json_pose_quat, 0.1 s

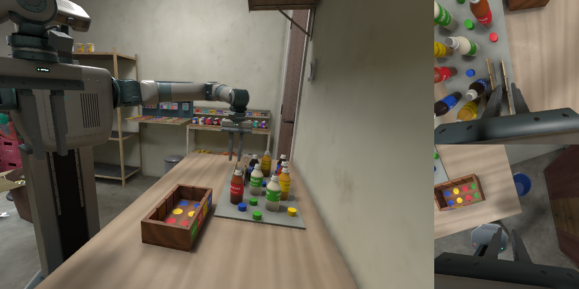R 479 -189 1055, 0 0 -100, 0 -100 0, 26. L 526 448 903, 0 0 -100, -91 -42 0, 26. Base. Camera 978 -325 1180, -56 79 -24, 81 59 4
{"right": {"position": [0.479, -0.189, 1.055], "rotation": [0.000, -1.000, 0.000, 0.000], "gripper": 0.026}, "left": {"position": [0.526, 0.448, 0.903], "rotation": [0.002, 0.842, -0.539, -0.001], "gripper": 0.026}, "base": [0.000, 0.000, 0.000]}

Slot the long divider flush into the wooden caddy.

{"left": {"position": [0.525, 0.451, 0.885], "rotation": [-0.002, 0.847, -0.532, 0.000]}}
